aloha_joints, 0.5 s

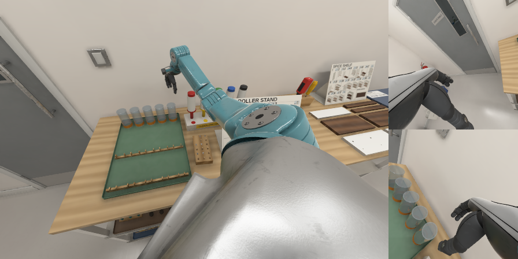R joints 50 44 2 65 28 -82 5, 552 -588 247, -1 1 -100, 89 -45 -1, 64, tips 15 7 124, 21 86 126, 4 87 125. L joints 104 56 -50 98 78 -109 35, 458 334 529, 0 0 -100, -100 0 0, 96, tips 15 12 123, 21 -106 124, 4 -106 125. Torso joints 420. Base. Head -58 46. Camera 78 -68 618, 37 -59 -72, -85 -53 0
[1.821, 0.976, -0.876, 1.709, 1.357, -1.907, 0.609, 1.00, 0.015, 0.012, 0.123, 0.021, -0.106, 0.124, 0.004, -0.106, 0.125, 0.879, 0.770, 0.029, 1.127, 0.483, -1.423, 0.089, 0.67, 0.015, 0.007, 0.124, 0.021, 0.086, 0.126, 0.004, 0.087, 0.125, 0.420, 0.000, 0.000, 0.000, -1.015, 0.799]

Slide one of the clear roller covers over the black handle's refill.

[1.820, 0.977, -0.876, 1.708, 1.358, -1.906, 0.608, 1.00, 0.015, 0.012, 0.123, 0.021, -0.106, 0.124, 0.004, -0.106, 0.125, 0.843, 0.669, -0.014, 0.970, 0.344, -1.218, 0.231, 0.72, 0.015, 0.005, 0.124, 0.021, 0.089, 0.125, 0.004, 0.089, 0.125, 0.420, 0.000, 0.000, 0.000, -1.014, 0.799]
